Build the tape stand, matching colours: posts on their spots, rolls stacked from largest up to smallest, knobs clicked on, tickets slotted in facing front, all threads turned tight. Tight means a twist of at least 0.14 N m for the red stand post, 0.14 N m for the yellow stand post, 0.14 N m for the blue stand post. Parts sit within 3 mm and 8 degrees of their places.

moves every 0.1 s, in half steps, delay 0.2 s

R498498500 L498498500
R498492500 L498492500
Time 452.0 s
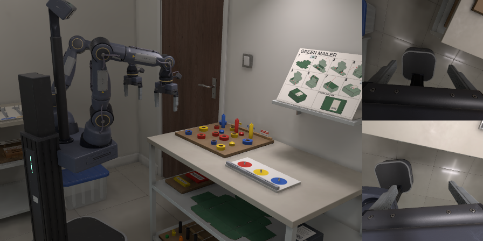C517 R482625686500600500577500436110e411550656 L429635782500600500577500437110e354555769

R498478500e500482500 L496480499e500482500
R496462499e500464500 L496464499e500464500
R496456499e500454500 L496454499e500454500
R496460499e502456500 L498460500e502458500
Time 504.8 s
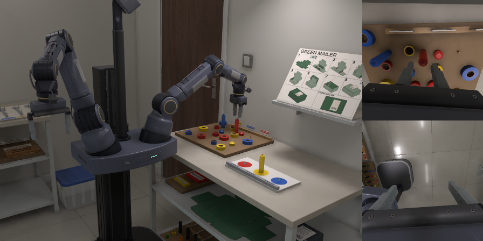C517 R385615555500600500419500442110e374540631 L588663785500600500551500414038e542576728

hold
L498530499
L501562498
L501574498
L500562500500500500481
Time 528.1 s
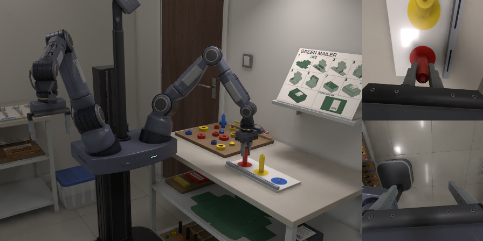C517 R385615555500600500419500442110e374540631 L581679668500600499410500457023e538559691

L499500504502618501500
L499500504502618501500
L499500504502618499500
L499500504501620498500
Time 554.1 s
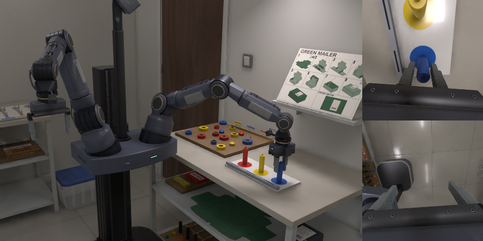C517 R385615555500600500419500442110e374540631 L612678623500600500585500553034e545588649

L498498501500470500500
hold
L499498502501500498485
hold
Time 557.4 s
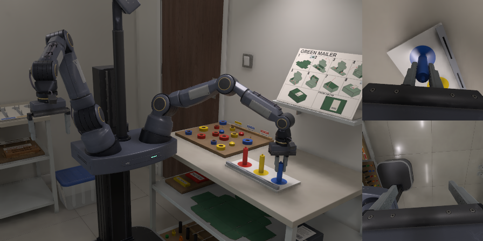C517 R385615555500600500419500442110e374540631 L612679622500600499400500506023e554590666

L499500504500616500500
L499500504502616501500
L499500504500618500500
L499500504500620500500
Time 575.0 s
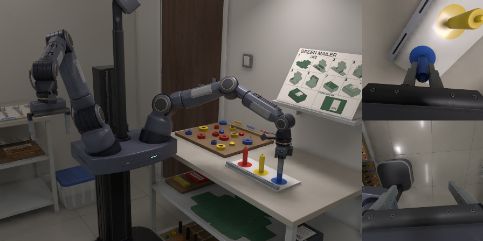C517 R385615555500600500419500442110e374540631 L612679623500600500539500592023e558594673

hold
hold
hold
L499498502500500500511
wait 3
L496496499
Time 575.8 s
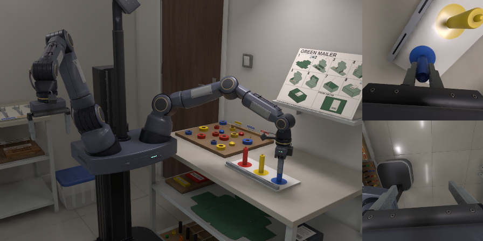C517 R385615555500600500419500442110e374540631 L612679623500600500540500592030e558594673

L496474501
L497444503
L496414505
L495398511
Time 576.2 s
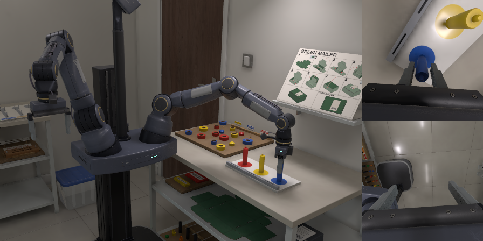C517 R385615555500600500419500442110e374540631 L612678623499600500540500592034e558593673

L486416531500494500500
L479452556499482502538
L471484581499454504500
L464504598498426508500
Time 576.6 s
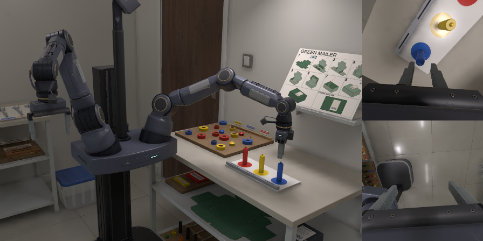C517 R385615555500600500419500442110e374540631 L611660626500600500539500592034e554583677

L458516602499408510500
L458518602500402513500
L459516600502402513500
L458516602504400514500
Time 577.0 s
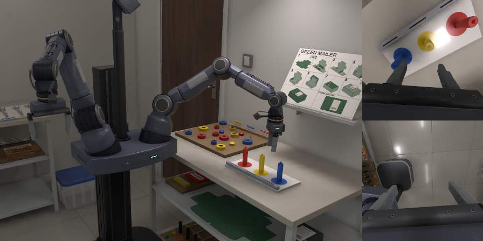C517 R385615555500600500419500442110e374540631 L604660644496600498493502600072e549572690

L458516602506400514500
L460518603506400514500
L460518603507398517500
L458518602509400517500
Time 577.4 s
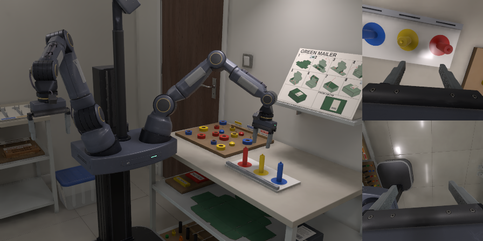C517 R385615555500600500419500442110e374540631 L597664665489599495430496571072e543566699

L459516600513402519500
L458516602515404519500
L458516602515404519500
L458518602517402520500
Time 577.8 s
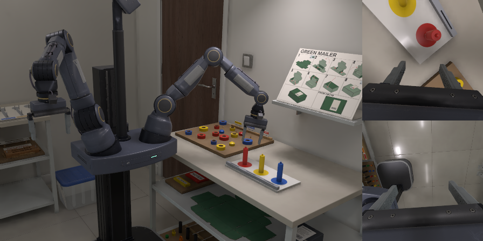C517 R385615555500600500419500442110e374540631 L589668686482598491402483507072e539562705

L458518602518402522500
L458518602520402523500
L461516601523406522500
L458516602524404524500
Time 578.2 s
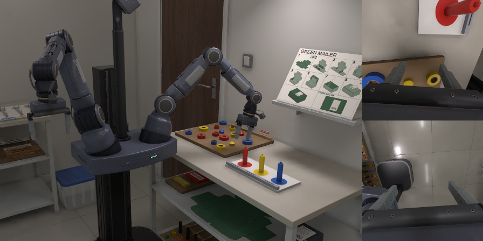C517 R385615555500600500419500442110e374540631 L581672707476596487424473440072e538562709

L458518602526406525500
L459518600526406525500
L460518603526410525500
L459516607527416523500
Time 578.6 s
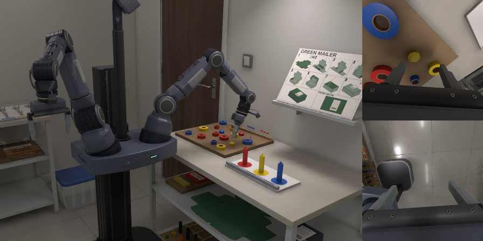C517 R385615555500600500419500442110e374540631 L573675728469594484484479404072e541566712

L463516595520442517500
L468512576512468510500
L483506543505488504500
L491502516
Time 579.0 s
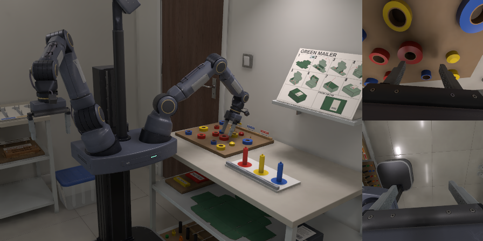C517 R385615555500600500419500442110e374540631 L566679749465592482541497409072e545573718

hold
L499498498500502500500
L500498500
L502512499
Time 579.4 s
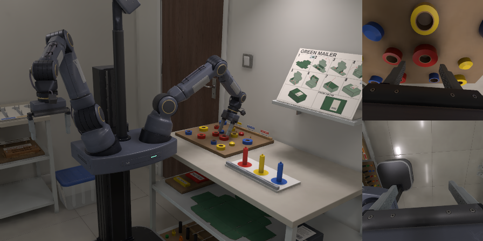C517 R385615555500600500419500442110e374540631 L564680754464591482546500411072e546576720

L505530497
L504538495
L501534498500500500477
L498522499
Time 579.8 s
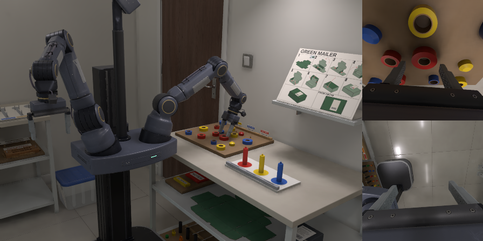C517 R385615555500600500419500442110e374540631 L564683754464591482545500411072e547578721

hold
hold
hold
hold
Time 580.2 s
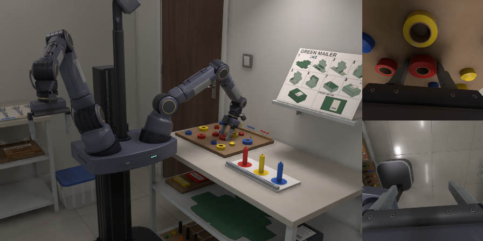C517 R385615555500600500419500442110e374540631 L565688754464591482545500411057e548581721

L500496500
L500474494500500500490
L502446486
L506432458500502500500
L512438426
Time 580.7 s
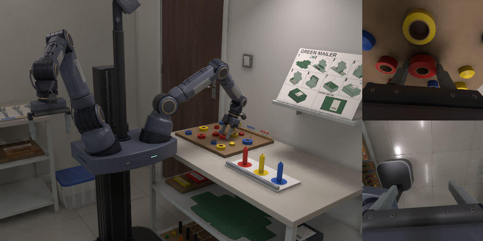C517 R385615555500600500419500442110e374540631 L565685753464591482545500411056e548580721

L519450395500506500500
L522462379500508500500
L523468369500510500500
L523470369498508499500
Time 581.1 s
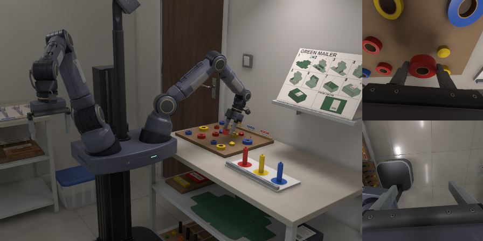C517 R385615555500600500419500442110e374540631 L568673737463592483542500409056e543569713

L524468365498508499500
L526468368500508500500
L524470372500510500500
L525470370498510499500
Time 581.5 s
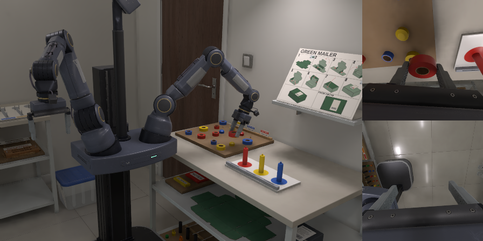C517 R385615555500600500419500442110e374540631 L572667709463592485537500407056e539562703

L524476367498508499500
L523486371500508500500
L519500389500506500500
L515510417
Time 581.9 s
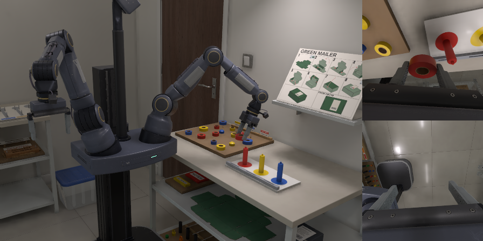C517 R385615555500600500419500442110e374540631 L577662683462592488531500405056e538560694

L508510454
L501504482
hold
hold
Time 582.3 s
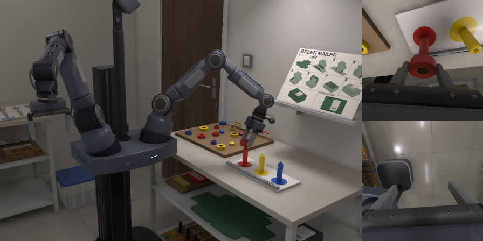C517 R385615555500600500419500442110e374540631 L580664667461592489529500404056e541563687

hold
L499500502
L499504502
L503514503
L503522503
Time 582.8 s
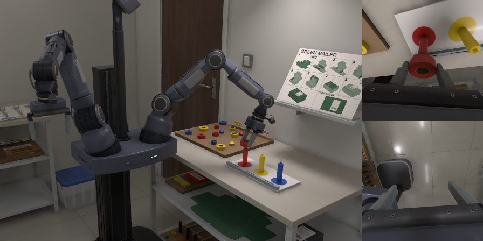C517 R385615555500600500419500442110e374540631 L580664667461592488529500404056e542563686

L501528502
L499534502
L498548501
L500562500
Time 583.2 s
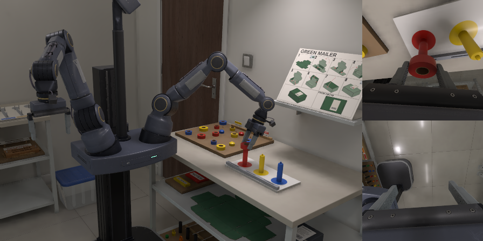C517 R385615555500600500419500442110e374540631 L581669668461591489529500404056e544566685

L500574500
L500572500
L501558502
L499542502
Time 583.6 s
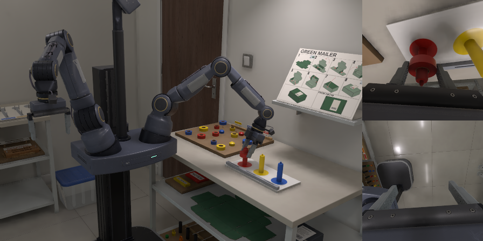C517 R385615555500600500419500442110e374540631 L581680668461591489529500404056e549572684

L500520500
hold
hold
L498498501
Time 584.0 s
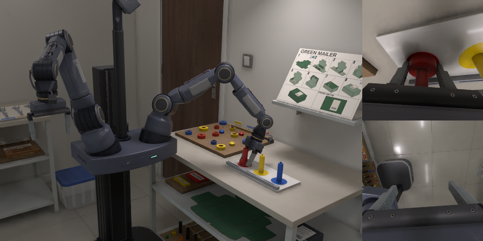C517 R385615555500600500419500442110e374540631 L581690668461591489529500404056e552578683

hold
hold
hold
L498498501500500500511
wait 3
L499492502
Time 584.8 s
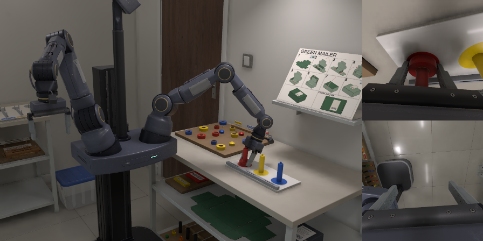C517 R385615555500600500419500442110e374540631 L581690668461592489529500404065e552577683

L499466504
L498432506
L495398509
L491384516
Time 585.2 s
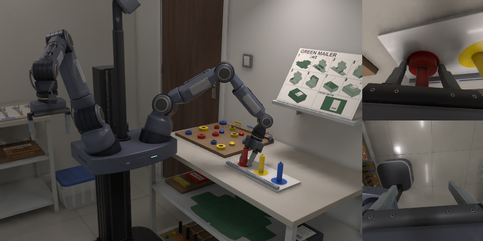C517 R385615555500600500419500442110e374540631 L581687668461592489529500404067e551576683

L484390526
L476412539500498500496
L464452564502492499500
L450486587504488495500
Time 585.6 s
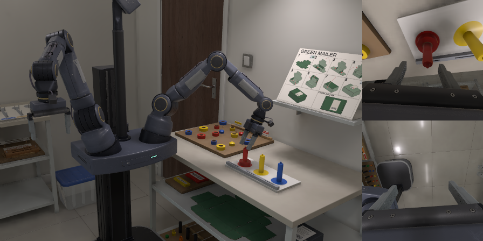C517 R385615555500600500419500442110e374540631 L579666671462592488529500404067e541563688

L441512603504486493500
L437524610506484494500
L436528614506482494500
L435530616506482494500
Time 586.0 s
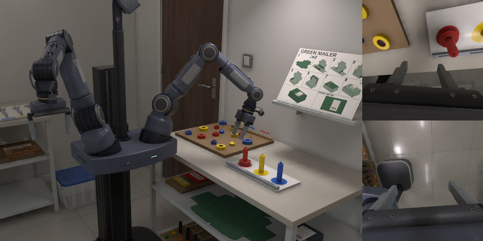C517 R385615555500600500419500442110e374540631 L569662690467593487537501407063e530553698

L436530614504482493500
L436530614504482493500
L436528614504482493500
L436530614504482493500
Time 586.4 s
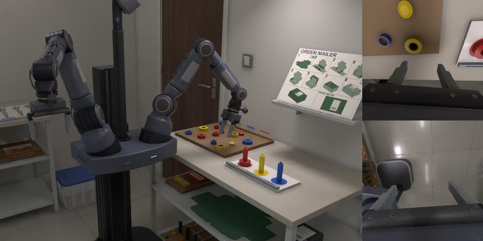C517 R385615555500600500419500442110e374540631 L558667711472595487548502412063e527551703

L437530610504482493500
L436530614504480493500
L438528609504482493500
L441526603504486495500
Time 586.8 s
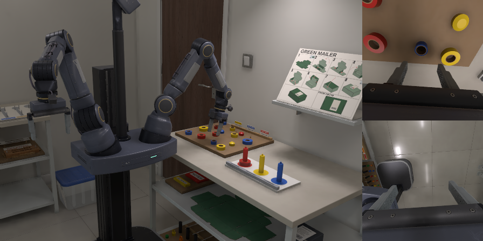C517 R385615555500600500419500442110e374540631 L545674734479597486559501419063e527553710

L450524587501490496500
L464516562501494498500
L482508530
L493502510
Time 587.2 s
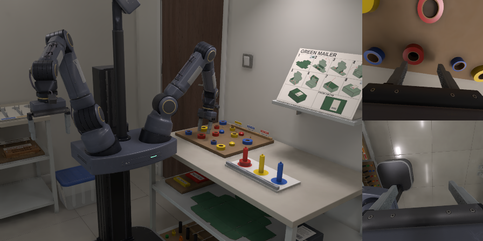C517 R385615555500600500419500442110e374540631 L534679755484598485568500426063e531559719

hold
hold
hold
L500502500
L501516498
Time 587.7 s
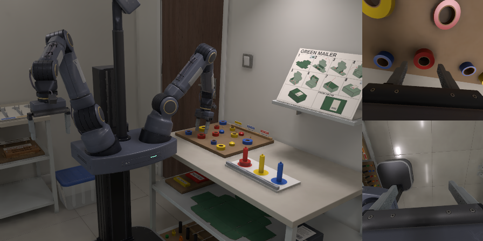C517 R385615555500600500419500442110e374540631 L531680759485598486568500427063e531561722

L503532497
L502538499
L500532500501500498477
L500518500
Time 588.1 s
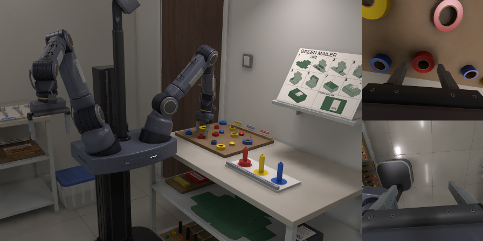C517 R385615555500600500419500442110e374540631 L532685759485598486568500427063e533563723

hold
hold
hold
hold
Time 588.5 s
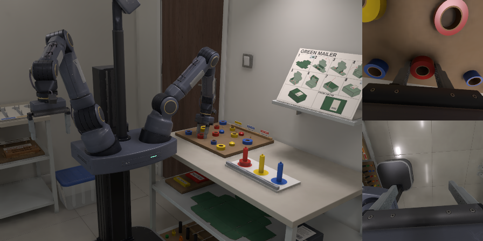C517 R385615555500600500419500442110e374540631 L532688759485598486568500427048e535566725

L499494498
L502468492
L507442483500502500490
L524434457500504500500
L539444426499508502500
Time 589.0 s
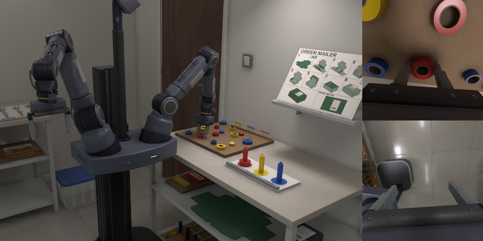C517 R385615555500600500419500442110e374540631 L532686759485598486568500427048e534564723

L556458400499512502500
L562470387500516500500
L565474382501520498500
L566474378501520498500
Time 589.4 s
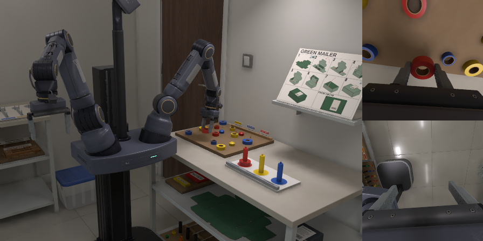C517 R385615555500600500419500442110e374540631 L539674745484598487564500423048e527554713

L568474381500520500500
L566476380498520499500
L568474381498520499500
L565474382500518500500
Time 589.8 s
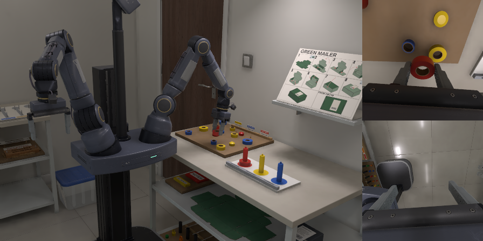C517 R385615555500600500419500442110e374540631 L552669721483598490553501415048e522549706

L568474379500518500500
L565478382498520499500
L566484380498520499500
L561494389498516499500
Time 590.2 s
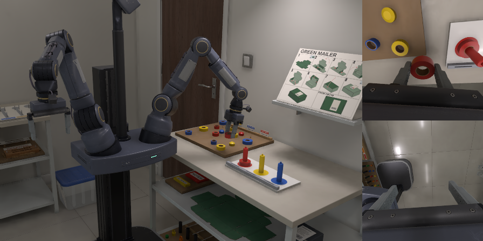C517 R385615555500600500419500442110e374540631 L566664696481598492541501409048e524549700

L552504405498512499500
L537512432
L519510464500502500500
hold
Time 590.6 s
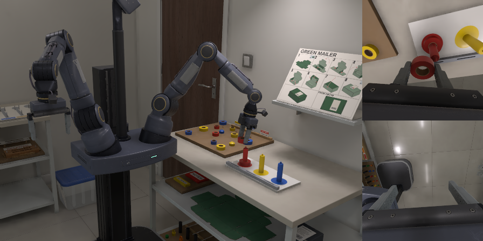C517 R385615555500600500419500442110e374540631 L579663672480598494529500404048e532555690

hold
hold
hold
hold
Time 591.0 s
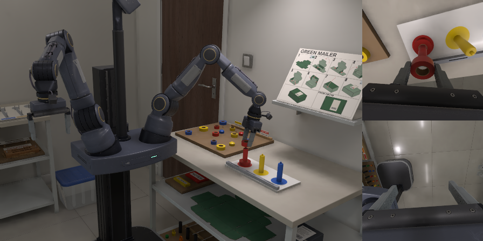C517 R385615555500600500419500442110e374540631 L581664668480598494529500404048e535557687

hold
L499500504
hold
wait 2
L498510501
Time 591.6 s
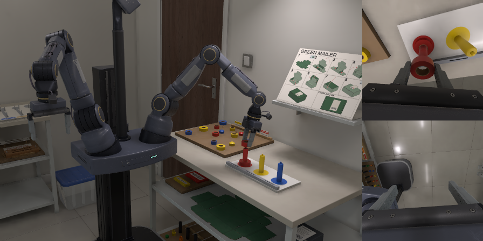C517 R385615555500600500419500442110e374540631 L581664668480598494529500404048e535557687

L496522501
L496534499
L498538499
L498554501
L498568501
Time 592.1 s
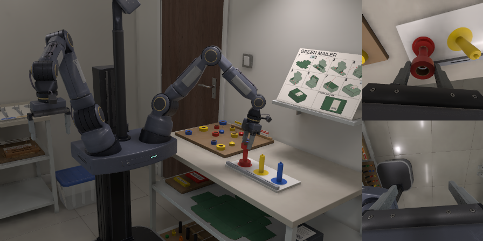C517 R385615555500600500419500442110e374540631 L581669668480598494529500404048e537559686

L498568501
L499550502
L499526504
L498508501
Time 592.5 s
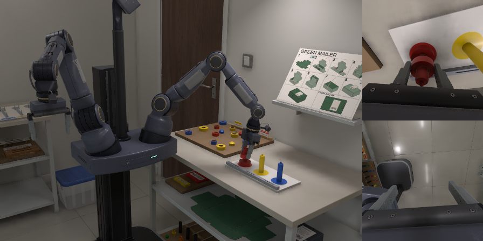C517 R385615555500600500419500442110e374540631 L581681668480598494529500404048e543565683

hold
L498498499
hold
hold
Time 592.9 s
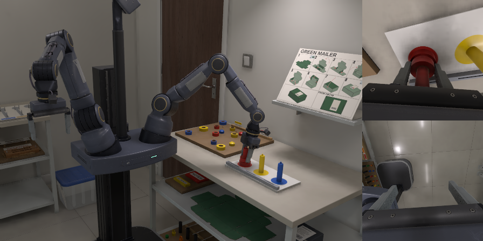C517 R385615555500600500419500442110e374540631 L581685668480598494529500404048e544567683

L499498502500500500512
hold
hold
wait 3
L498482501
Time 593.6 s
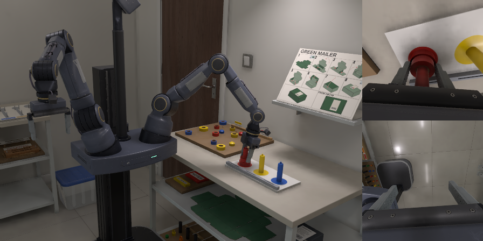C517 R385615555500600500419500442110e374540631 L581685668480598494529500404059e544567683

L496456505
L497422511
L494396519
L491396531
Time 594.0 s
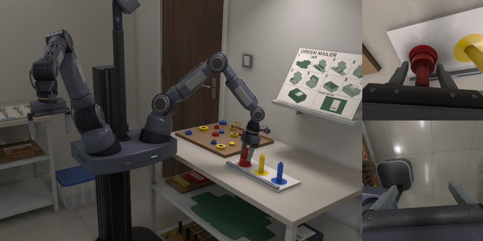C517 R385615555500600500419500442110e374540631 L581681668480598494529500404060e543565684

L485418543500498500500
L480456567501494498496
L475492591504492495500
L470514612504488493500
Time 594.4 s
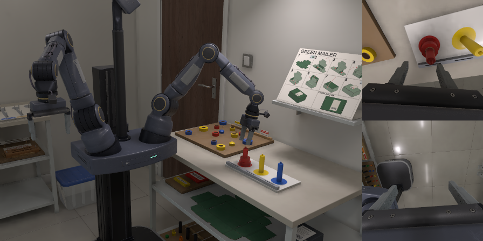C517 R385615555500600500419500442110e374540631 L579662674481598494529500404060e532554690

L467524622506488494500
L466526626504486493500
L465526621504486493500
L465528623504486493500
